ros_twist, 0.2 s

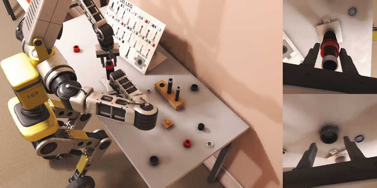R 297 -136 49, 11 26 -96, -92 38 0, 65. L 333 -1 140, 0 0 -100, -89 46 0, 48. Base. Camera -117 -929 1186, 35 51 -78, 82 -57 0

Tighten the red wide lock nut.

right_twist: {linear: {x: 0.000, y: 0.000, z: 0.000}, angular: {x: 0.00, y: 0.00, z: 0.00}}
right_gripper: {position: 0.065}
left_twist: {linear: {x: 0.000, y: -0.001, z: 0.003}, angular: {x: 0.01, y: 0.00, z: 1.04}}
left_gripper: {position: 0.008}
cmd_vel: {linear: {x: 0.000, y: 0.000}, angular: {z: 0.00}}
